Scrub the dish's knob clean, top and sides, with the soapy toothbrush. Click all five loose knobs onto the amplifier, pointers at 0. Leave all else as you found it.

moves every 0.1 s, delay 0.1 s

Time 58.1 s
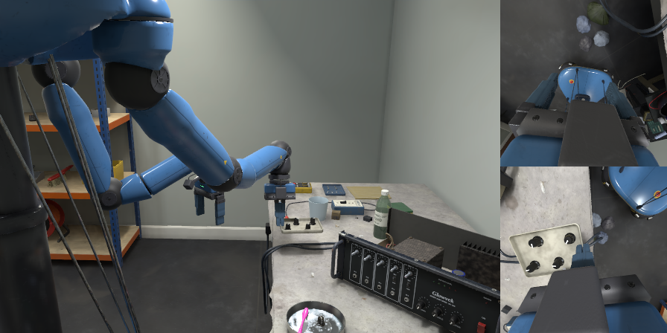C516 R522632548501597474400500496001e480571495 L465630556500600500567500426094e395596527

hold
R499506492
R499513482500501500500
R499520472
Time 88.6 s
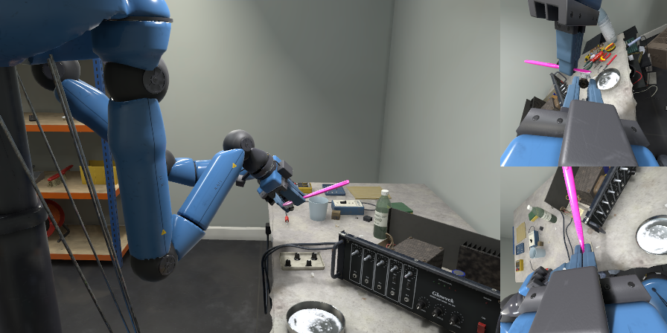C516 R532591499569569523492539408006e447599439 L524598505530518406426566489018e431577536

R488508498502501494500 L500500500486492544500
R495501499501501494500 L499498499486492545500
R508490500501500495500 L499498499486492545500
R502497500502501495500 L499500499486492544500
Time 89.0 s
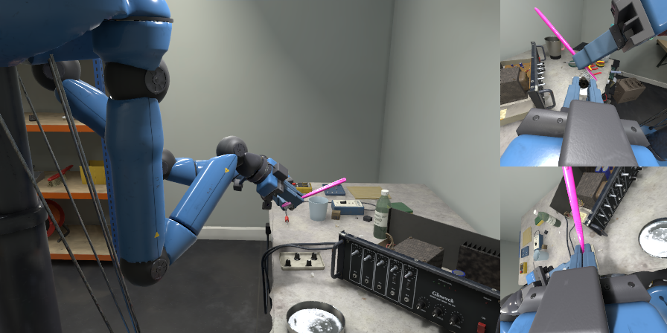C516 R530592499574563524494541409006e444599434 L524598506530518406405510471018e431577536

R490509499502501495500 L500501500487492544500
R496502499501501494500 L500499500487492545500
R507490500502501494500 L500498499486492545500
R501497500502501495500 L499499500486492544500
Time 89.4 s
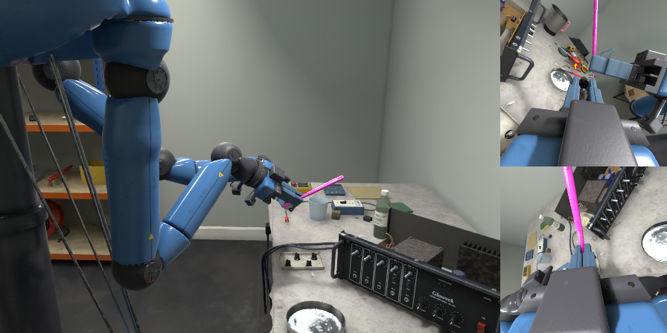C516 R530591499580555524496544410006e441598430 L524598506530518406432435466018e431577536

R490509499501501495500 L500500500486492544500
R496502499501501495500 L500499500486492545500
R507490500502501495500 L499499500486492545500
R501498500502501495500 L499500500487492545500
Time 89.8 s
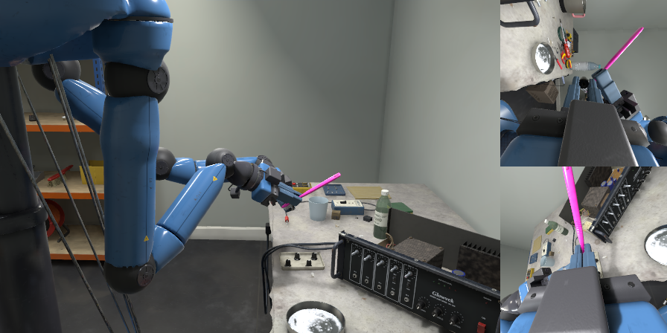C516 R530590499584549524499547412006e438598427 L524597505530517406493402480018e431576536

R491510499501501494500 L500500500487492545500
R496502499501501494500 L500499500486492544500
R506489500502500495500 L499499499486491544500
R501497500502501495500 L499500500487491544500
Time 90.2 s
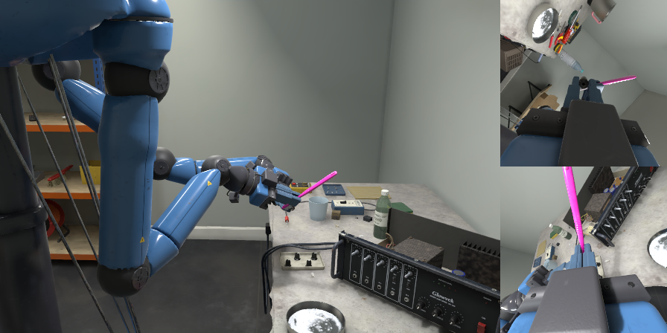C516 R529590498588541524501549413006e436597423 L524597506530517406558418504018e431576536

R491511499502501495500 L500500500486492544500
R496502499501501495500 L500500500486492545500
R506488499501501495500 L500500499487492545500
R501497500502501495500 L500500500487492544500
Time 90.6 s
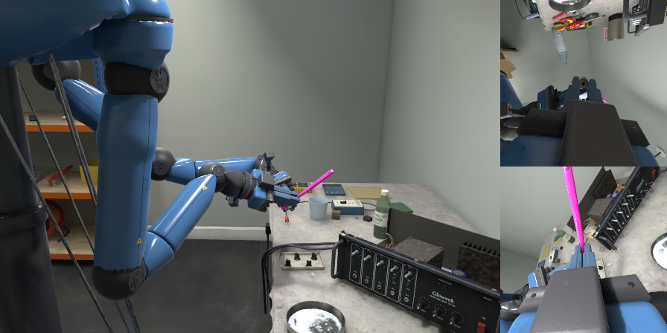C516 R528591498591535524504551414006e435596420 L524598506530517406591467523018e431577536

R491511500502501495500 L500500500486492544500
R496503500501501494500 L499499500486492545500
R505488499501501494500 L499499500487492545500
R501497499502501495500 L500499500487492545500
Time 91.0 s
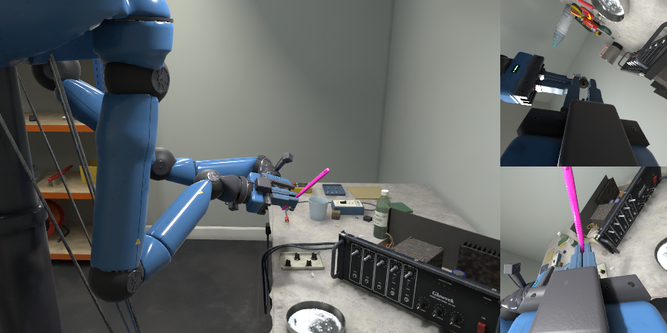C516 R528590498594526523507552415006e435596417 L524598506530517406582545535018e431577536

R493512500502501495500 L499500499486492545500
R497504500501501495500 L499499499486492544500
R504487499501501495500 L499500499487492541500
R503483498 L499500500493495526500
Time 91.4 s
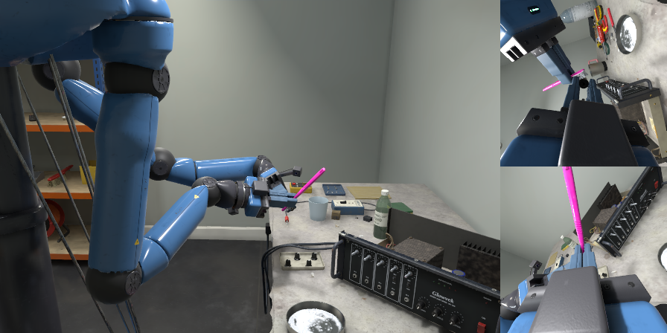C516 R527591498595519523509554416006e434595415 L524598506530517406538588528018e431577536

R499489497 L499500500
R498495498
hold
hold
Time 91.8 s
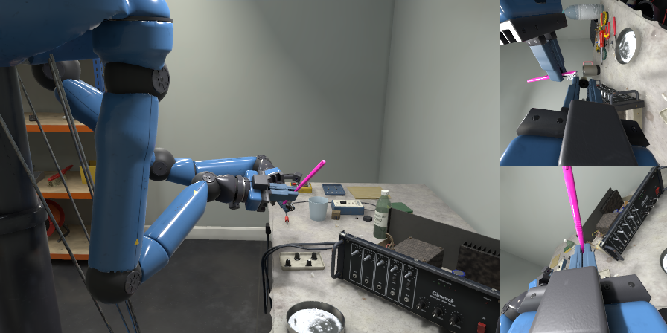C516 R527586497596517522510554417006e434595415 L524598505530518406515596523018e431577536

R499507501
R498515503500500501500 L500500500500501497500
R498515502499499503500 L500500500505504481500
R499509501499499504500 L500499500511506464500
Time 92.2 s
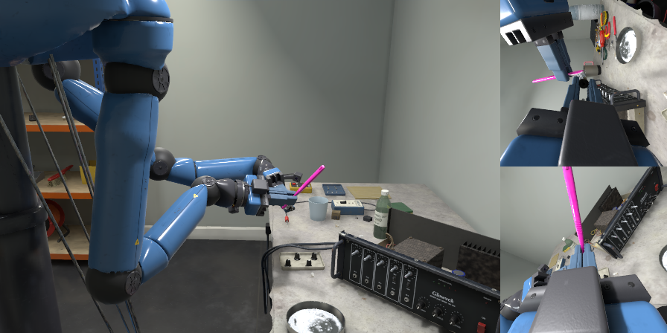C516 R527590498596518523510554416006e435595415 L524598505530517406521595524018e431577536

R504495500499499505500 L500499500513508457500
R508486500499499505500 L500500500513508456500
R502498501498499505500 L500500500513508455500
R495513501498499505500 L499500500514508455500
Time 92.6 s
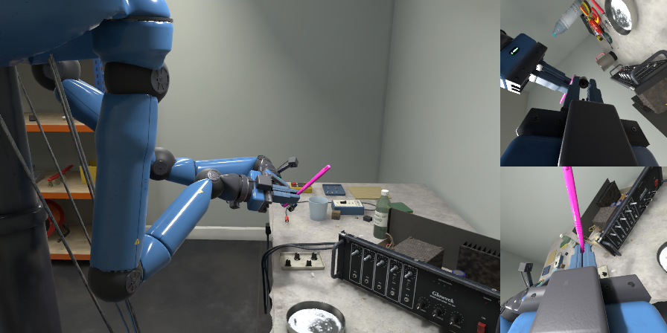C516 R528588498594525524507553416006e435596417 L524598505530517406576555535018e431577536

R500503501499499505500 L499500500514508456500
R508488500499499505500 L500500500514508456500
R503497500498499505500 L500500500513509455500
R494512500498499505500 L500499500513509455500
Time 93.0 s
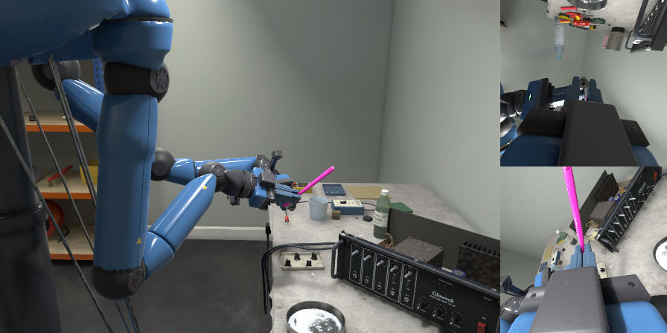C516 R529589498592532525505552415006e435596420 L524598505531518406595496530018e431577536

R500503501499499505500 L500499500514508456500
R509488501499499505500 L500500499514508456500
R503497500498499505500 L500500500513508455500
R493512500498499505500 L500500501513508455500
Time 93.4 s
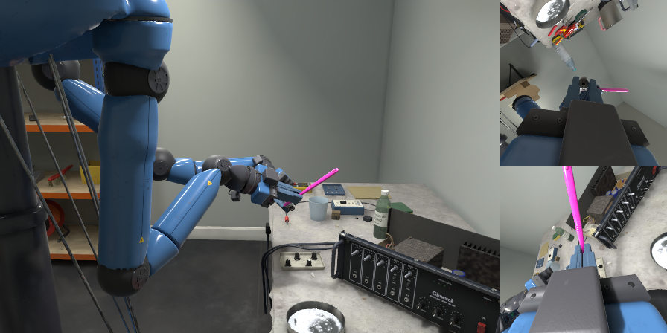C516 R530589498588541525502549413006e436597423 L524598505530517406567426508018e431577536

R500503501499499505500 L499500500514508456500
R510489501499499505500 L499499499514509456500
R503497500498500505500 L500499499514509455500
R493511500498500505500 L501500500513508455500
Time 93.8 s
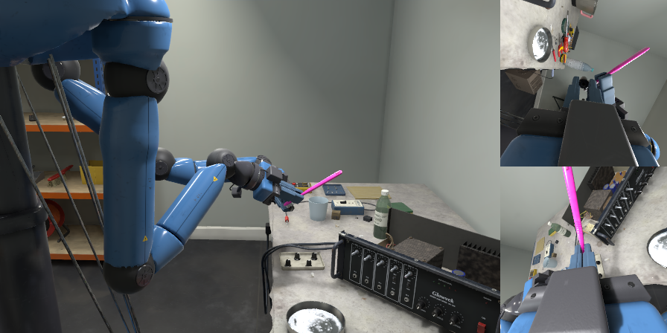C516 R531589499584548525499548412006e438598427 L524597505530517406505402483018e431577536

R500504501498499505500 L500500500513508456500
R510491501499499505500 L499499500514508456500
R504498500499499505500 L499499500514509455500
R493510500498499505500 L500500500513509455500
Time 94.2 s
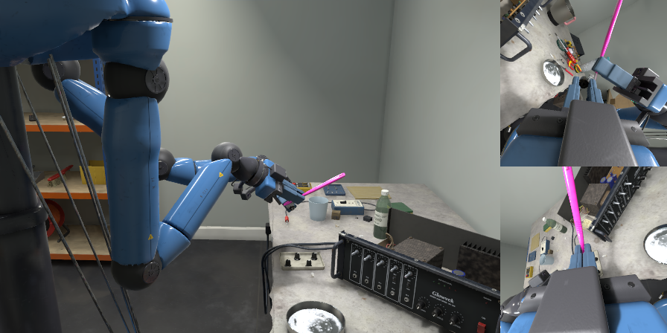C516 R531590499580555525497545411006e441598431 L524598505530518406440427467018e431577536

R500503501498499505500 L500499500513508455500
R511491502499499505500 L499498499513508455500
R504498501499499505500 L498500499513509456500
R492510499498500505500 L500500500514509456500
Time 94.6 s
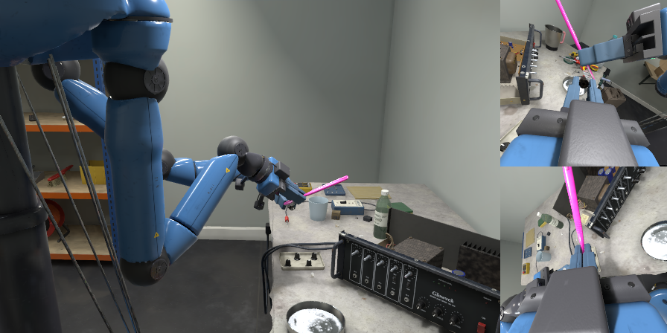C516 R532590499575561525495543410006e444599435 L524597505531517406408481466018e431577536

R500503500498500505500 L500499500514508455500
R512492502498499505500 L499498499513508455500
R505498501499499504500 L499500499513509456500
R492509499499499504500 L500500500513509456500
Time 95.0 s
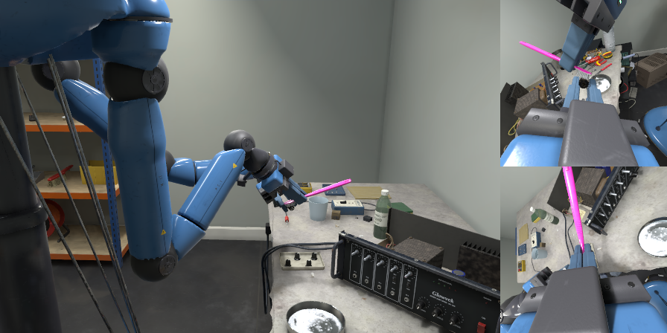C516 R532591499570568524493540408006e448599439 L524597505531518406415549482018e431577536

R498504500499499505500 L500499500513509455500
R512493502498499505500 L499498499512508458500
R514488502 L499499499507505475500
R507490501 L500501500502502491500
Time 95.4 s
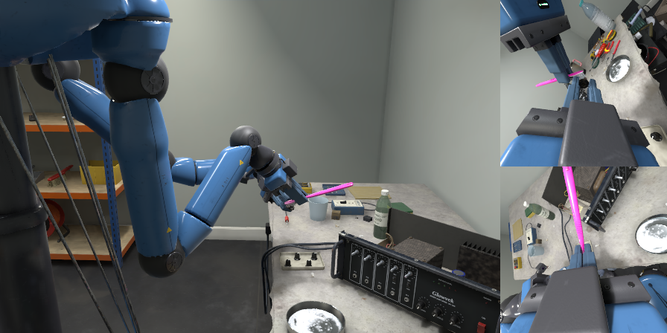C516 R534591500564573523492537407006e451599442 L524597505530518406467594507018e431576536

R501494500
R499497499
L499499500
hold
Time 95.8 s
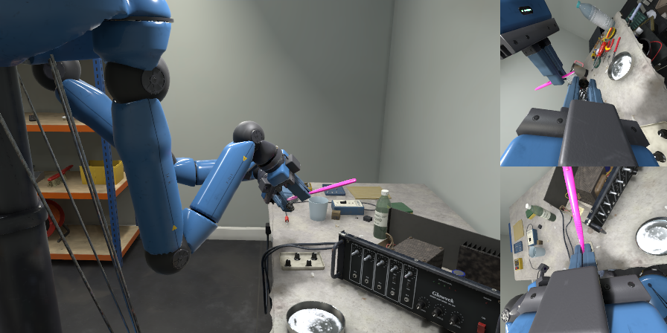C516 R534589500564573523492537407006e453598444 L524598505530517406471595508018e431576536

R500500500
R496505500500501498500
R490509499500502496500 L500500500499499503500
R488509497500502495500 L499499500495496519500
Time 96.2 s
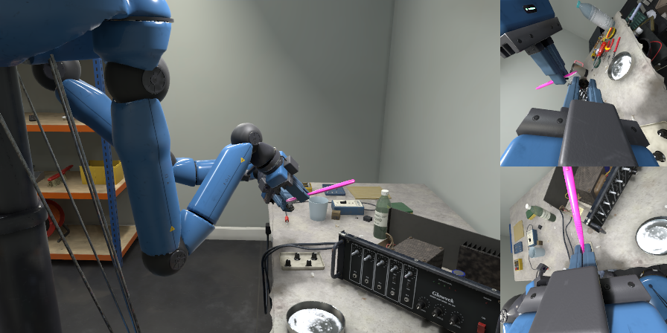C516 R533590500566572522491537407006e452599443 L524598506530517406470595508018e431576536

R490505497501501495500 L499499499490493536500
R502496500502500495500 L500500499487492543500
R512491502502501495500 L500500500486492544500
R502499500501501495500 L501500501486492545500
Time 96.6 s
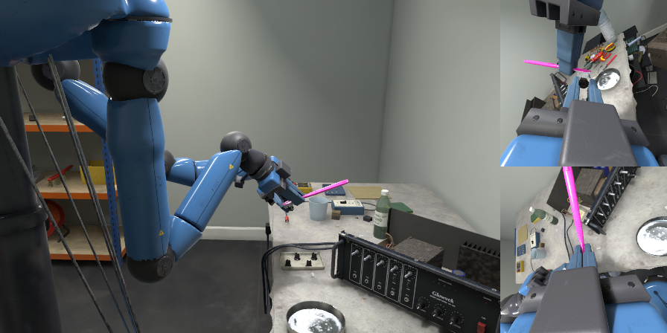C516 R532591499571566523493539408006e446599438 L524598505530517406426566489018e431577536

R488508498501501495500 L500500500487492545500
R495500499502501495500 L499499499487492545500
R508489500502501495500 L498499499487492544500
R501497500502501495500 L500499500486492544500
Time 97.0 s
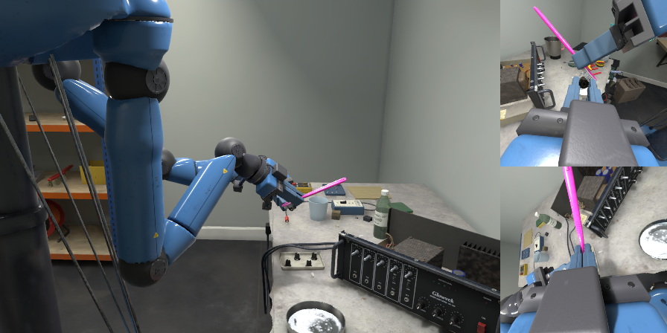C516 R531591499576560523494542409006e443599434 L524598505530518406405501470018e431577536

R489509499502501495500 L501500501486492545500
R496501499501501494500 L500500500486492545500
R508489500501501494500 L499499499487492545500
R501497500502501495500 L500499500487492544500
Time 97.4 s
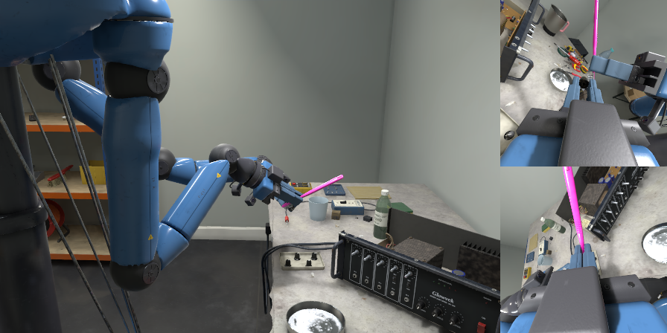C516 R530590499582553523496544410006e440598429 L524598505530517406431435467018e431576536

R489510499502501495500 L501500501487491544500
R496502499501500495500 L500500500486492545500
R507488499501500495500 L499500499486492545500
R501497499502501495500 L500499500487492544500
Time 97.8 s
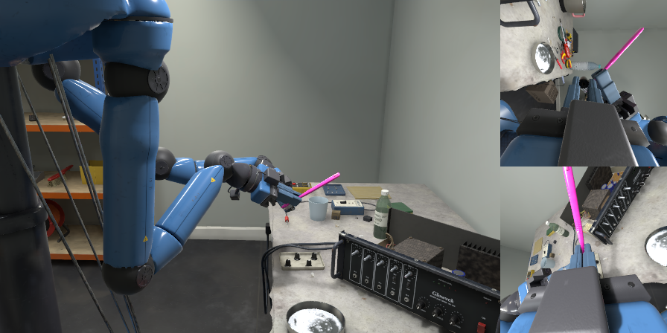C516 R530590498585546524499547412006e438598426 L524597505530517406493402480018e431576536

R490511500502501495500 L500500500487492545500
R496502500501501495500 L500500500487492545500
R506488499501501495500 L499499500487491544500
R500497499502501495500 L500499500486491544500
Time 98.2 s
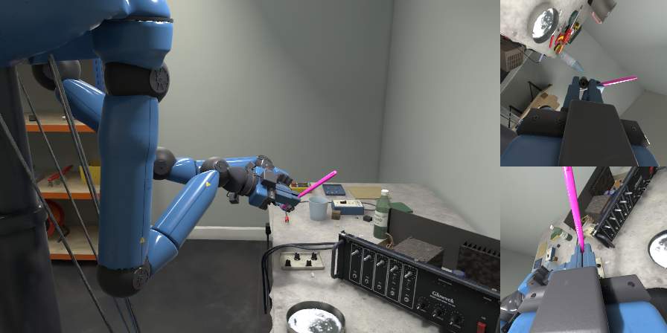C516 R529590498589539523501549413006e436597422 L524598505530518406558418503018e431576536

R491511499502501495500 L500500500486492545500
R497502499501501495500 L500500500486492545500
R506487499501501495500 L500500500487492544500
R500497500502501495500 L500500500487492544500
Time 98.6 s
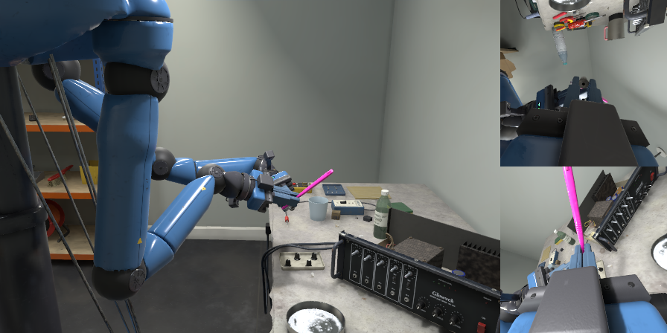C516 R529590498592532523504551414006e435596419 L524598505530517406594475525018e431577536

R491512500502501495500 L500500500487491545500
R496502499501501494500 L499500500487491545500
R505487499501501495500 L499499499486492544500
R500497500502501495500 L500499500486492544500
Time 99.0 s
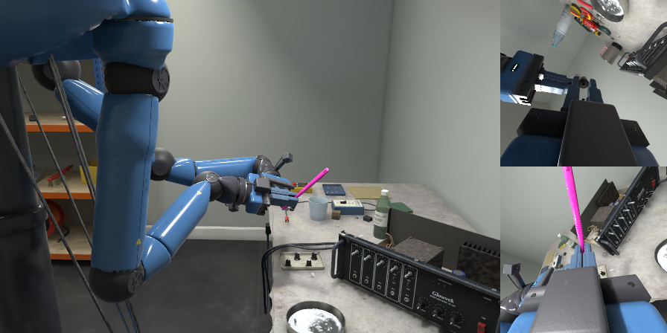C516 R528590498595523522507552415006e435596417 L524598505530518406582545535018e431577536

R493512501502501495500 L500500500486492545500
R497504500501501495500 L500500500487492545500
R503487498501501495500 L499500499488493541500
R502484497 L500499500492495525500
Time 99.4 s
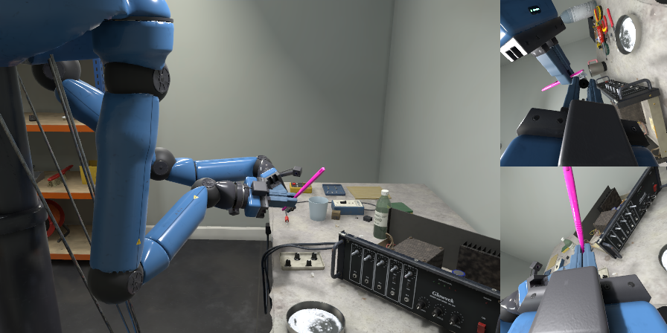C516 R527591498596517521509554416006e435595415 L524598506530518406538588529018e431577536

R497489497 L499500500497498509500
R497495498
hold
R500499500
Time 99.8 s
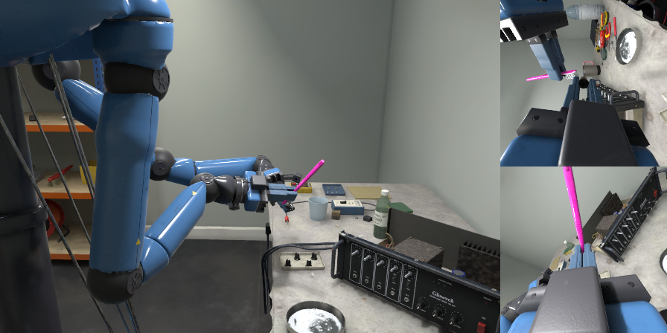C516 R527586497597514521510554416006e435595415 L524598506530517406515596523018e431577536

hold
R499501500
R499507501500500499500 L500499500
R499514503500501498500 L500499500501501497500
R499515503500500500500 L500499500506504481500
R499510501499499504500 L500500500511506464500
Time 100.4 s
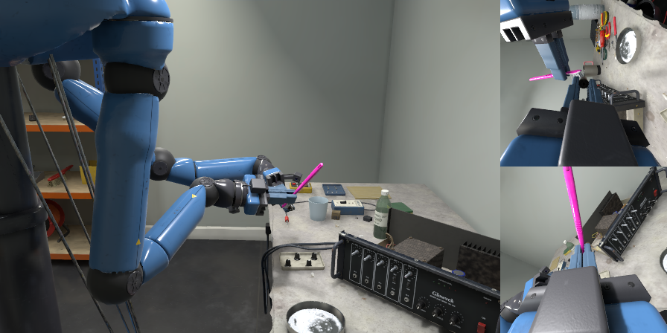C516 R526589497597513520510554416006e435595414 L524598506530517406517596523018e431577536

R504496500499499506500 L500500500513508457500
R508485500499500505500 L500500499513508456500
R502498500498500505500 L500499500513508455500
R495513501498499505500 L499500500514509455500
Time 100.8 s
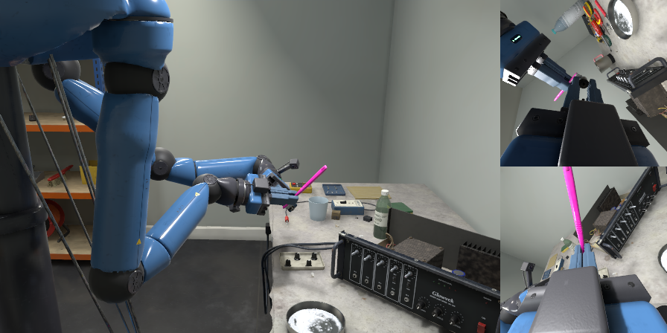C516 R528588498596520521507553416006e435596417 L524598506531517406570563534018e431577536

R501503501499499505500 L500500500514509456500
R509488500499499505500 L500499499513508456500
R503497500498499505500 L500499500513508455500
R494512501498499505500 L499500500513508455500
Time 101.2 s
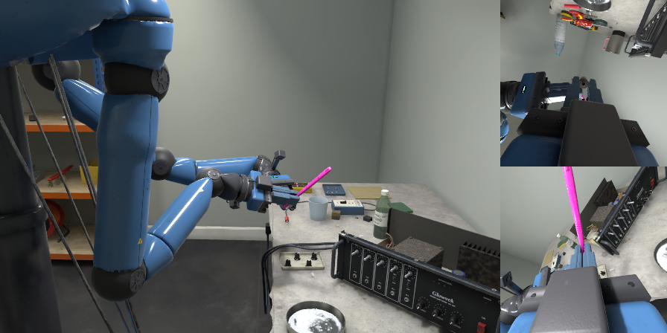C516 R529589498594528522504552415006e436596419 L524597505530517406595496530018e431577536

R500503501499499505500 L499500500514508455500
R509488500499499505500 L500500500514508456500
R503497500498499505500 L500500500514509456500
R494511500498499505500 L500500500513509455500
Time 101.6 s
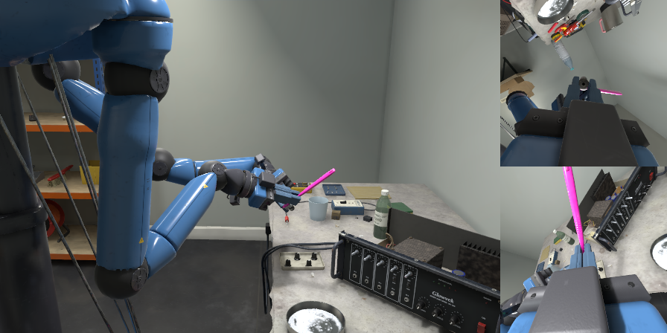C516 R529590498591534522502550413006e437597422 L524598506531517406578438514018e431577536

R500503501498499505500 L500500500513508455500
R510490501499499505500 L500499500514508456500
R503497501499499505500 L499499500514508456500
R493510500498499505500 L499500500513509455500
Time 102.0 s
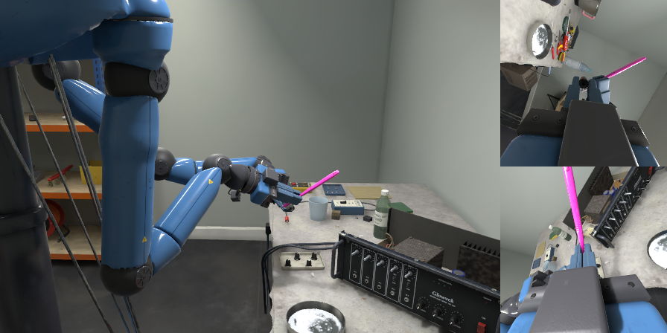C516 R530590498588542523500548412006e438598425 L524598506530517406522403489018e431577536

R500503500498499505500 L500500500513508455500
R511491501499499505500 L500499499514508455500
R504498501499500505500 L499499499514508456500
R492510500498500504500 L500500500513509456500
